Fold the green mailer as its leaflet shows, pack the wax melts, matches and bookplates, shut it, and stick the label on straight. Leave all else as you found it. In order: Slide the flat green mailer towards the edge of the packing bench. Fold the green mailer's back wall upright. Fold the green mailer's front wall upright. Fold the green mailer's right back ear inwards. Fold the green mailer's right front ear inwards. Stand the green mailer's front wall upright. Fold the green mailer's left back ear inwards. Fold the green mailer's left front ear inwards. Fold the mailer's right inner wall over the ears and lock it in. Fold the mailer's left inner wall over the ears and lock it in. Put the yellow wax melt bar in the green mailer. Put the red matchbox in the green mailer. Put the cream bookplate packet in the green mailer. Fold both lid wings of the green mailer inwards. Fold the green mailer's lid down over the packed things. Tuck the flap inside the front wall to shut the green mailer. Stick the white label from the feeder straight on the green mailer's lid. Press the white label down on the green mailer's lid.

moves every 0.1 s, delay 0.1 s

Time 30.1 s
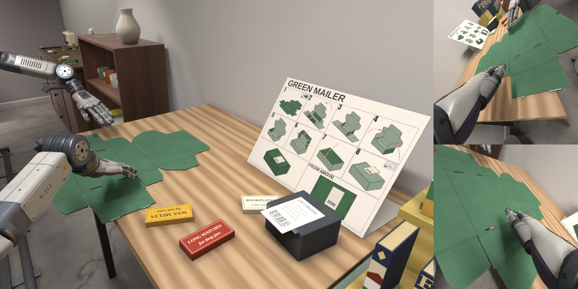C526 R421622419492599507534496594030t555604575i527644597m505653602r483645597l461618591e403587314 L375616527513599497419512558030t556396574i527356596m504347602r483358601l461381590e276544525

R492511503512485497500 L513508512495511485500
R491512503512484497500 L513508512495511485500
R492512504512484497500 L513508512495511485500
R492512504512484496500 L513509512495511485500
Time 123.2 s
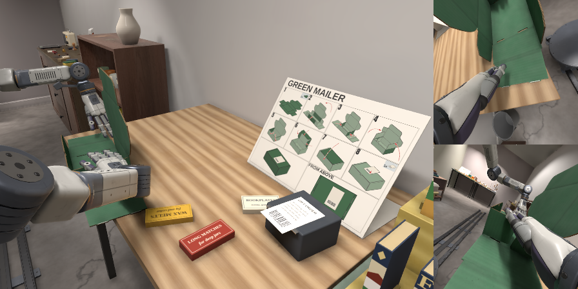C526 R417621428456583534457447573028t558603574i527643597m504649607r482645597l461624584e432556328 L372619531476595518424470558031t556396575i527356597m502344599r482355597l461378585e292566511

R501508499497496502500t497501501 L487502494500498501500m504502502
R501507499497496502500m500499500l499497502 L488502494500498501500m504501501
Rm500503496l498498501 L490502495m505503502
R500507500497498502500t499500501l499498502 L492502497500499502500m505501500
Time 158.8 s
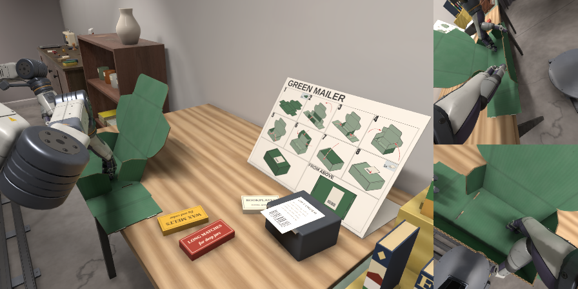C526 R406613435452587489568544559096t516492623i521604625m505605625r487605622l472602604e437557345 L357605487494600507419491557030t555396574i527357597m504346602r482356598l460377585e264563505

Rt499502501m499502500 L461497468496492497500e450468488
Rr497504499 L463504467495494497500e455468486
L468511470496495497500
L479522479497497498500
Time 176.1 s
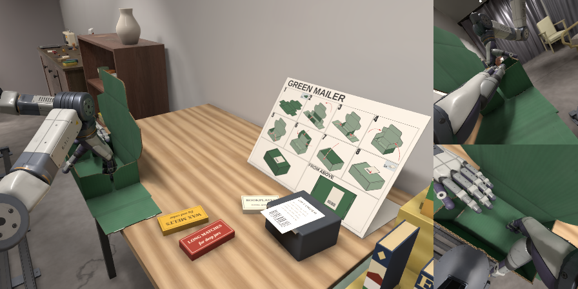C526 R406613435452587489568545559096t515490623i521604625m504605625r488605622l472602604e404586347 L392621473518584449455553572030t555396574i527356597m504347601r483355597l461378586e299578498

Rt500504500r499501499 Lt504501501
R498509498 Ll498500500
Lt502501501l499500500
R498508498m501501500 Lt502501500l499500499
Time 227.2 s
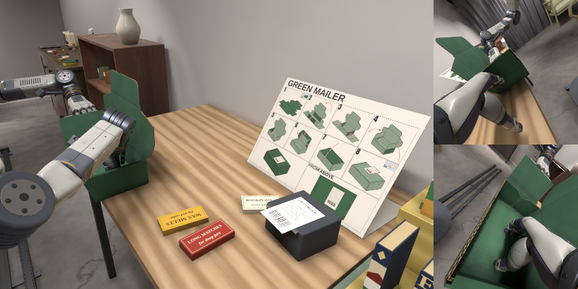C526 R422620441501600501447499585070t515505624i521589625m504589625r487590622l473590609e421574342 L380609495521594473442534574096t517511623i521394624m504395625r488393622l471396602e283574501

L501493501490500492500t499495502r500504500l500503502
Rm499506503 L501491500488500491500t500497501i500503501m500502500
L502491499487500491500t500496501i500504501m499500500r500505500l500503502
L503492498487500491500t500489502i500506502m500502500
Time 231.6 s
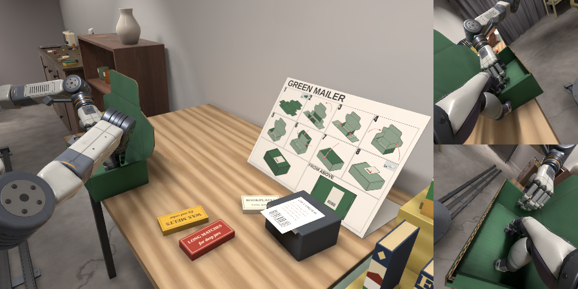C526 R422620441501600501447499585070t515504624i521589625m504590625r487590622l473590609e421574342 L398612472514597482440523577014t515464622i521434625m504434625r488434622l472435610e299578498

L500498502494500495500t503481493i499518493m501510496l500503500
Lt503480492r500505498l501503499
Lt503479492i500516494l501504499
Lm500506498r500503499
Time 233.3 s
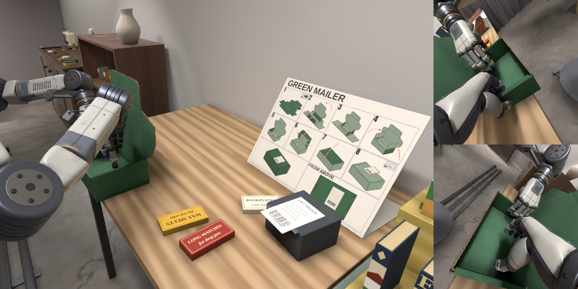C526 R423602439501600499447501585071t515505624i521589625m503591626r487590622l473590609e427569341 L398612472501600499439501579004t515461623i520442624m504441624r488441620l473440609e306575501

R516475475501508501500
R519484466502510501500
R523490460503512501500
R525495457502513501500
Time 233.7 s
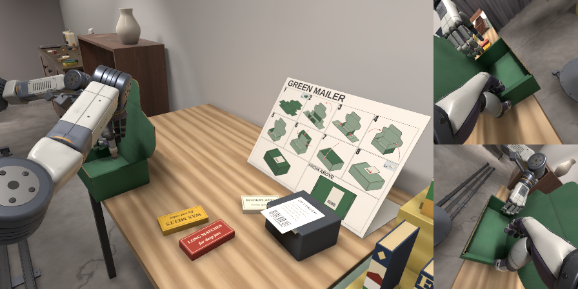C526 R429591429500600501456500590070t515505624i521589625m504590625r487590622l473590609e428562331 L398612472501600499439501579004t515461623i520442624m504441624r488441620l473440609e306575501

R525497457502514501500
R523499460502515501500 L506505507
R522501463502516501500 L515505517501501501500
R521504467502518501500 L522505524
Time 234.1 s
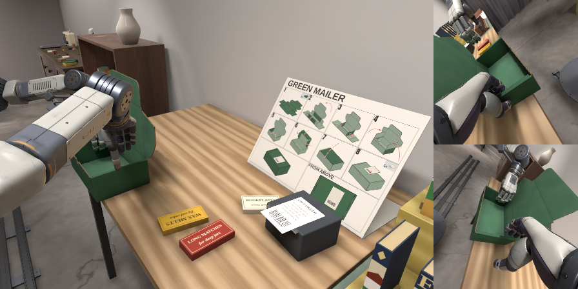C526 R438589412500600504475496597070t515505624i521589625m504589625r487590622l473590609e424551311 L399612473501600499439501579004t515461623i520442624m504441624r488441620l473440609e306575501

R519506471502519501500 L524505527501501501500i500514494r500503499l500501500
R517507474502519500500e487468473 L521505525500501501500
R516508476502519500500 L517505522
R511506483501514500500 L512504516
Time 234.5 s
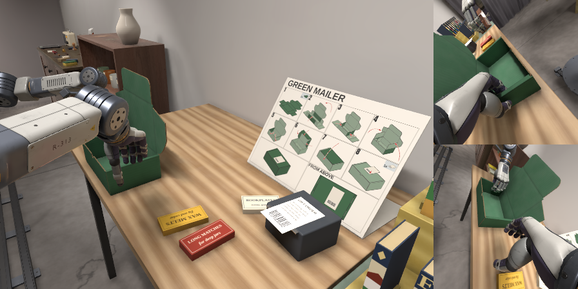C526 R446591400500600508500492600070t515505624i521589625m504589625r487590622l473590609e419537297 L408612481500600499441501580004t515461623i521442624m504441624r488441620l473441609e315571502

L509505511501500500500
R502501499 L505505507
hold
hold
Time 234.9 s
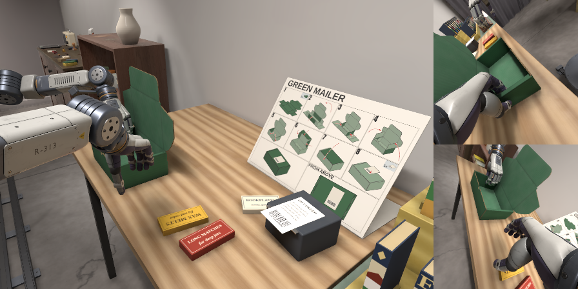C526 R449592396501600509513491599070t515505624i521589625m504589625r487590622l473590609e416533293 L412612486501600499441501581004t515461623i521442624m504441624r488441620l473441609e319570502

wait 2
Lt502486495i499509497m500503499r500502499
Lt500497499i500502499m500501500r500501500
Lt500501500i500498500m500498500r500498500l500498500
L499504502t500503500i500496500m500496500r500496500l500496500
L499500502t500501500i500499500m500499500r500499500l500498500
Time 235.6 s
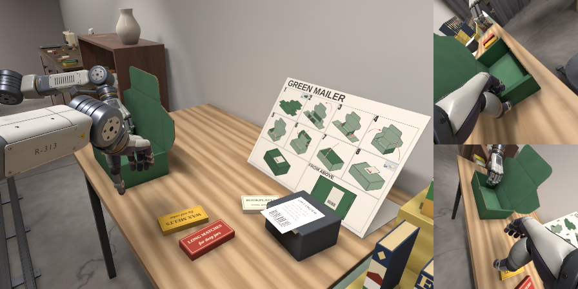C526 R449593395501600509512491599070t515505624i521589625m504589625r487590622l473590609e416533293 L412612486501600500441501581007t515463623i521440624m504440624r488440620l473440609e319570502

L500489501t500502500i500498500m500498500r500497500l500497500
L501478500t500510501i500493501m500493501r500494501l500491500
L501470501t500511501i500492501r500493501
L498471502499500500500i500494501m500494501r500494501
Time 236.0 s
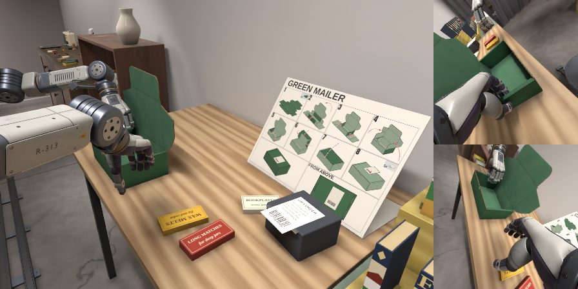C526 R449593396501600508512491599070t515505624i521589625m504589625r487590622l473590609e416533293 L412606486501600500441501581018t515468624i521435625m504435624r488435621l473433609e320569503

L491478504
L487488505498500499500t500502500
L488499504498500499500
L492506502
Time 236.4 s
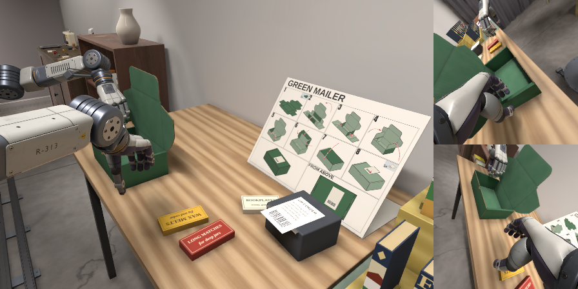C526 R449593396501600508512491599070t515505624i521589625m504589625r487590622l473590609e416533293 L408598488502600498441503581028t515475624i521431625m504431625r488431622l473429609e318566506

L497511501
L500513501
L500514500
L499516501i500499500m500498502
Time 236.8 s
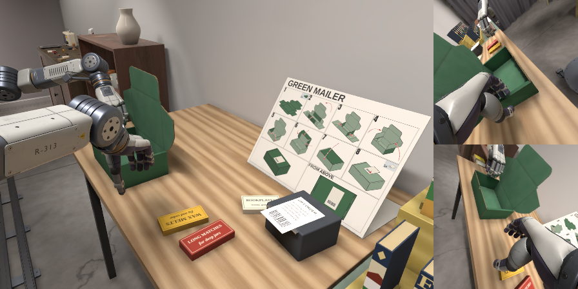C526 R449592395501600509512491599070t515505624i521589625m504589625r487590622l473590609e416533293 L407601488503600497441504581027t515475624i521432625m504433623r488431622l473429609e315568506

L499515502500500501500m500496503
Li500497501m500496504
Lm499494506
L498513502m499493506
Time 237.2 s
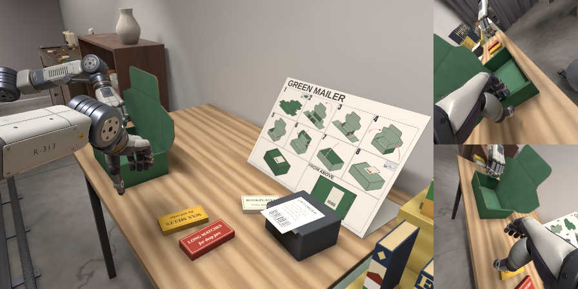C526 R449592395501600509512491599070t515505624i521589625m504589625r487590622l473590609e416533293 L408602488504600496441506581027t515475624i521432625m504435622r488431622l473429609e315568506

Lm499492506
Li500501499m499491506
Lt500503501i500498500m499487507r500497500l500497500
L498506503i500498500m500485507
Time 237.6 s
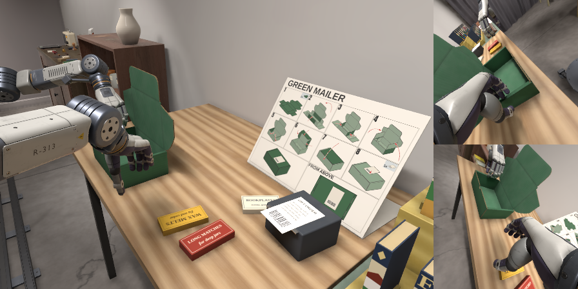C526 R449592395501600509512491599070t515505624i521589625m504589625r487590622l473590609e416533293 L408602488505600496441506581027t515475624i521430625m504435622r488431622l473429609e315568506

L497495504t500503500m500483507r500497500l500497500
L497486504501499502500t500504500i500496500m500480506r500496500l499496500
L496480505500497501500t500501500i500500499m500488503r500499500l499499500
L492480509500493500500t500507500i500493500m500497498r500493500l500494500
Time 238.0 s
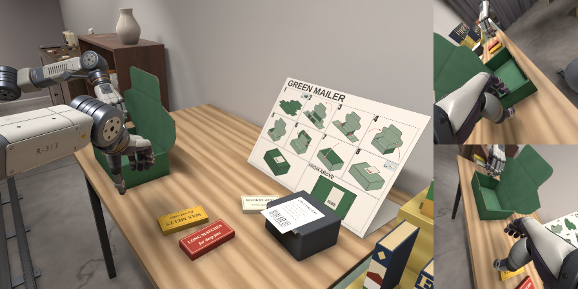C526 R450593396501600508512492599070t515505624i521589625m504589625r487590622l473590609e416533293 L407598489503600497440504580043t515479624i521427626m504417629r487426622l473424609e315567507

L487486514500487500500t500502500i500499500m500508497r500499500l500499500
L484493519499483500500t500511499i500489500m500499496r500490500l500490500
L482496521499481499500t500502500i500498500m500504498r500498500l500496500
L482497521499481499500t501512500i500488500m500490499r500488500l501491500
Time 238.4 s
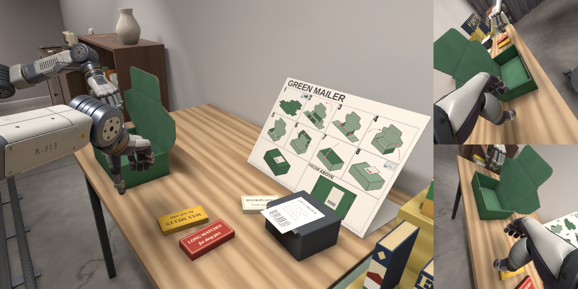C526 R449592395501600509512491599070t515505624i521589625m504589625r487590622l473590609e416533293 L401593495504600496426505568051t514486624i521420626m504419626r487420622l472418609e308566509

L482496520499481499500
L487497514499486499500
L494499507t500503500l500498500
Ll499497499
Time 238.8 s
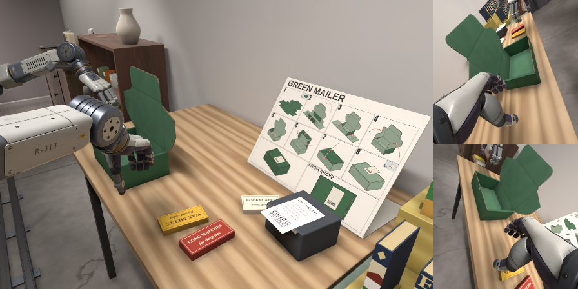C526 R449592395501600509512491599070t515505624i521589625m504589625r487590622l473590609e416533293 L395591502506600496413507549069t515495625i521411626m504411625r487411622l473411609e295566510

hold
hold
hold
hold
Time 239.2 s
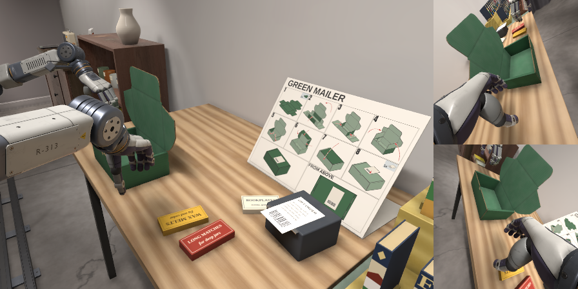C526 R449593395501600508512491599070t515505624i521589625m504589625r487590622l473590609e416533293 L395591502506600496413507549070t515496625i521411626m504410625r487410622l473411609e295566510

L499500499
hold
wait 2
R500501500 L499502500
R500507500e500505500 L500507500e499504502
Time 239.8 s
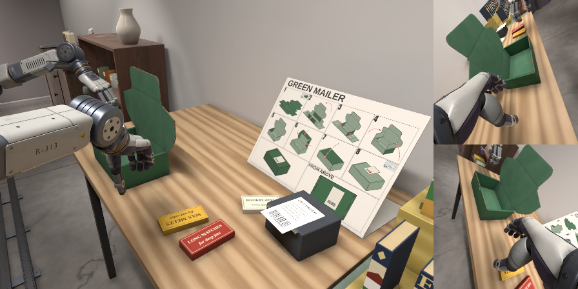C526 R449593395501600508512491599070t515505624i521589625m504589625r487590622l473590609e416533293 L395591502506600496413507549070t515496625i521411626m504410625r487410622l473411609e295566510

R500515500e500513500 L500515500e499512502
R500522500e500520500 L500521500e500519501
R500522500e500522500 L500522500e499522500
R500518500e500519499 L500518500e500520501
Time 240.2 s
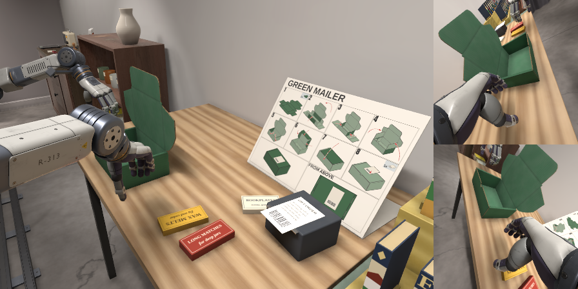C526 R449598395501600508512491599070t515505624i521589625m504589625r487590622l473590609e416538293 L395597502506600496413507550070t515496625i521411626m504410625r487410622l473411609e294571511

R500510500 L500510500e500512501
hold
hold
hold
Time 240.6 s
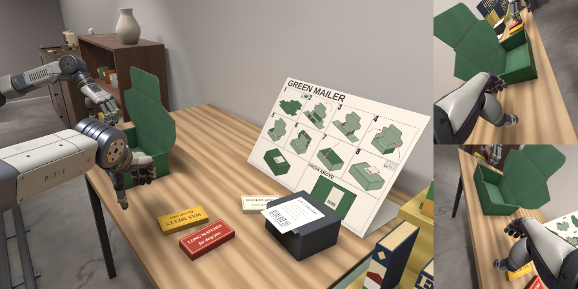C526 R449603396501600508512491599070t515505624i521589625m504589625r487590622l473590609e417543293 L395601502506600496413507549070t515496625i521411626m504410625r487410622l473411609e294576511

hold
R513497499499493500500t500498500i500501500m500501500r500502500l499503499
R527494498498486500500t500497500i500503500m500503500r500503500l499504499
R536491497497482499500t500497500
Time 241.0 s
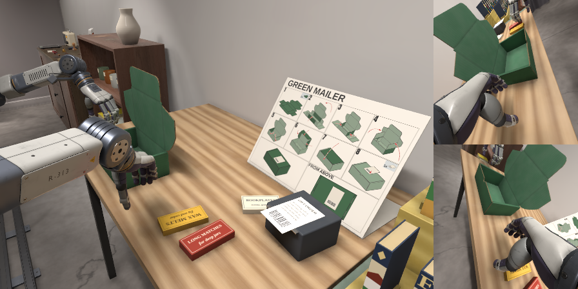C526 R452602395501600508507492599071t515504624i521590625m504590625r487591622l473591609e417543294 L395601502506600496413507549070t515496625i521411626m504410625r487410622l473411609e294576511

R534492497497482500500t500496500i500503500m500503500r500503500l500503499
R533492497497482500500m500502500
R532492497498482500500t500497500i500503500m500503500r500503500l500502499
R530492498498484499500
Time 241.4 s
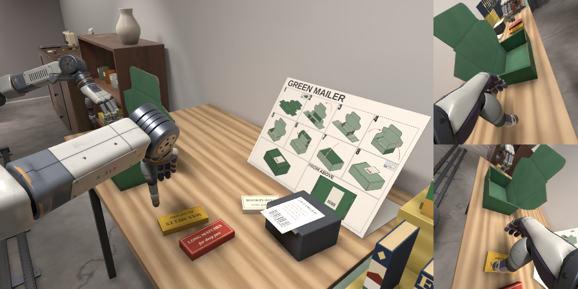C526 R466599394500600504481496598079t515500624i521593625m504593625r487594622l472595607e424551303 L395601502506600497413507550070t515496625i521411626m504410625r487410622l473411609e294576511

R526493498498486499500t500499500l500502499
R521495499498489499500
R516496499498491500500
R511497499498494500500
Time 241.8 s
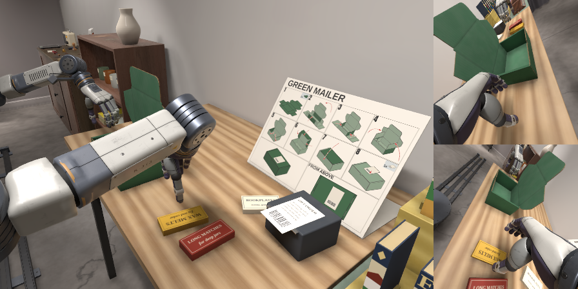C526 R476596393500600502464498593082t515498624i521595625m504595625r487596622l473595607e430556314 L395602502506600497413507549070t515496625i521411626m504410625r487410622l473411609e294576511

R508498499499496500500
hold
hold
hold
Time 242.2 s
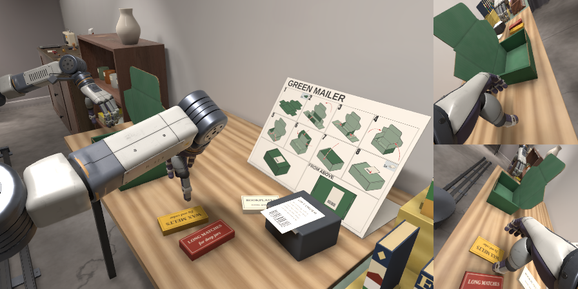C526 R479595393500600500459499591082t515498624i521595625m504595625r487596622l473595607e433556318 L395602502506600496413507549070t515496625i521411626m504410625r487410622l473411609e294576511

hold
hold
R500499499
hold
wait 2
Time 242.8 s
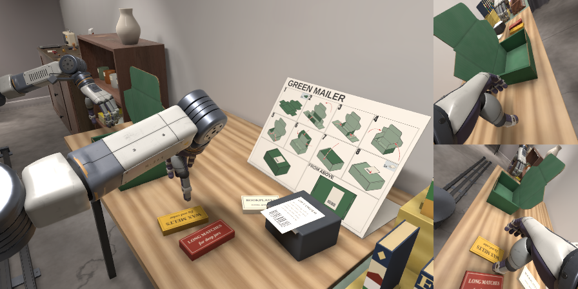C526 R479595393500600500459500591082t515498624i521595625m504595625r487596622l473595607e433556318 L395602502506600496413507549070t515496625i521411626m504410625r487410622l473411609e294576511

R501514500t500501500i500498500r500498500l499500500
R503528500t500506501i500496501m500499500r500496500l500498501
R503536499t500504500i500496500m500496500
R503533499t500504501m500499500r500495500l500497501
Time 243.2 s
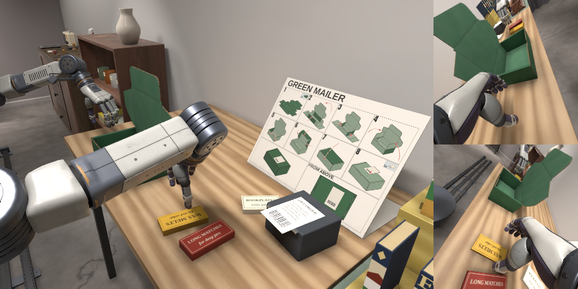C526 R479602392500600500459500591078t515501625i521593626m504595625r487593622l473593608e432558319 L395602502506600496413507549070t515496625i521411626m504410625r487410622l473411609e294576511

R502530500t500502500i500497500m500496500
R501527500t500501500i500499500m500499500r500496500l500497501
R500522500t500505500i500497501m500498500
R500519500t500501499i500496500m500495500r500497500l500498501
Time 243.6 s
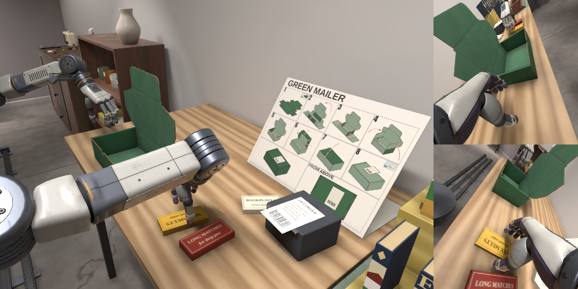C526 R480614392500600500459500591072t515504625i521590625m504591625r487588622l473590609e431562321 L395602502506600496413507549070t515496625i521411626m504410625r487410622l473411609e294576511

R500513500t500502500
R500508500t500498500i500502500m500499500
R501503500t500505500i500499500m500499500
Rt500502500i500499500m500499500
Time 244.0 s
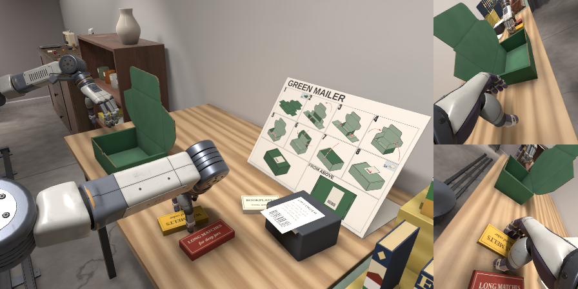C526 R480619392500600500459500591067t515505625i521588626m504588626r487586622l473589609e430565322 L395602502506600496413507549070t515496625i521411626m504410625r487410622l473411609e294576511

Rt500503500i500497500
R500500500t500503500i500497500m500495500r500495500l500498500
Ri500496500m500495500l500497500
Ri500496500m500495500r500495500
Rt500503500i500495500m500495500r500495500l499497499
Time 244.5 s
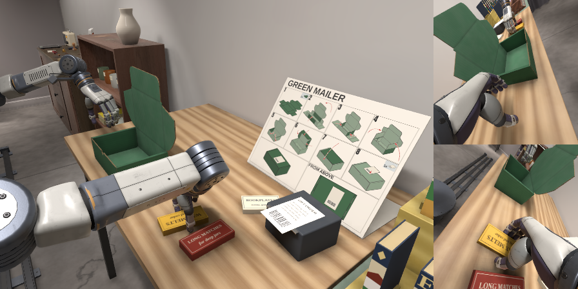C526 R480619392500600500459500591058t515510625i521584626m504583626r487583622l473586610e430565323 L395602502506600496413507549070t515496625i521411626m504410625r487410622l473411609e294576511

Rt500503500i500495500m500495500r500495500l499497500
Rt500504500i500495500m500495500r500495500l500496500
Rt500504500i500495500m500495500r500495500l500495500
Rt500499500i500498500m500494500r500495500
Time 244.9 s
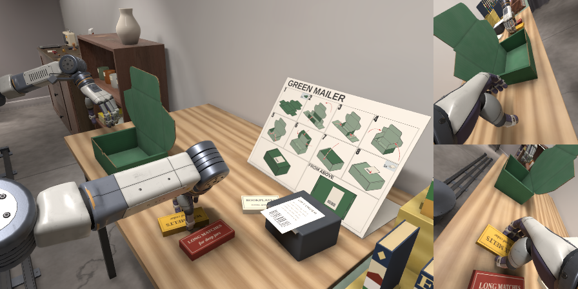C526 R480619392500600500459500591050t515513625i521578626m504578626r487577622l472582609e430565323 L395602502506600496413507549070t515496625i521411626m504410625r487410622l473411609e294576511

Rt500504499m500499499r500499500l500493500
Rt500510499i500497499r500499500
Rt500516498i500494499m500499499r500499500
hold
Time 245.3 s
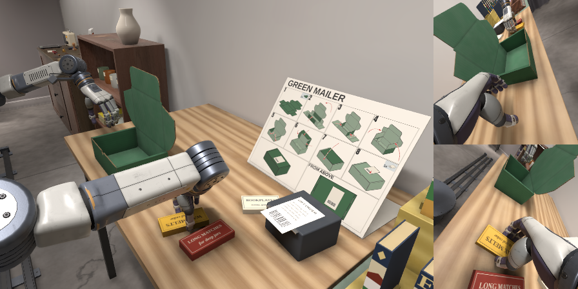C526 R480619392500600500459500591049t515513624i521577626m504576625r487575622l473575609e430565322 L395602502506600496413507549070t515496625i521411626m504410625r487410622l473411609e294576511

Rt500514498i500491499m500495499l500498500
hold
Rr501497499
hold
hold
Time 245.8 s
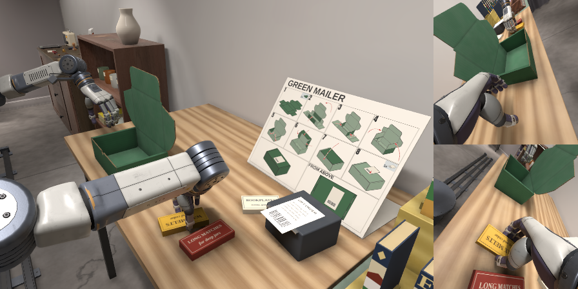C526 R480619392500600500459500591047t516514624i521576625m504576625r487575622l473572609e430565322 L395602502506600496413507549070t515496625i521411626m504410625r487410622l473411609e294576511

R500481500
R499462500
R498452501500502499500
R495459504500505500500
